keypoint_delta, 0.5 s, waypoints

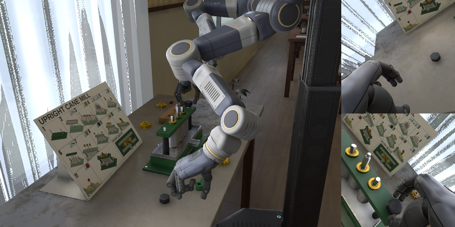R 59 444 1226, 0 100 -4, -100 0 -2, 36, tips 15 22 124, 24 73 125, 7 73 125, -10 43 56, -22 42 51. L 37 491 669, 0 100 0, 99 0 -17, 45, tips 14 -17 124, 24 -77 125, 6 -77 125, -10 -41 66, -21 -39 60. Base. Camera 622, -1 37 93, 100 3 0

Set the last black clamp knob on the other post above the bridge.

R479484547506500509495500497t500496500i500502500m500503500r500497508l501497508 L484544580500500486499500516t500500500i500499501m500500500l500500500 B500500500
